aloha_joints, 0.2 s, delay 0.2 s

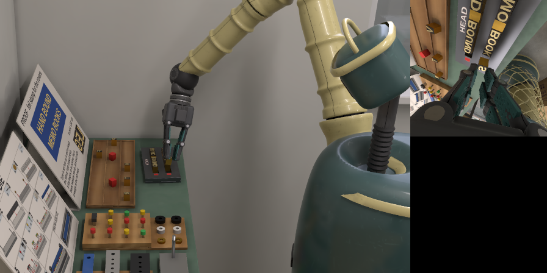R joints 161 24 -22 115 17 -53 28, 583 -418 76, 2 50 -86, -92 -32 -21, 16. Torso joints 444. Base. Camera 214 1326 997, 14 -89 -43, -98 -18 5
[2.808, 0.424, -0.384, 2.002, 0.292, -0.919, 0.489, 0.14, 0.444, 0.000, 0.000, 0.000]

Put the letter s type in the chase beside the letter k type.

[2.803, 0.427, -0.381, 2.006, 0.296, -0.909, 0.489, 0.00, 0.444, 0.000, 0.000, 0.000]
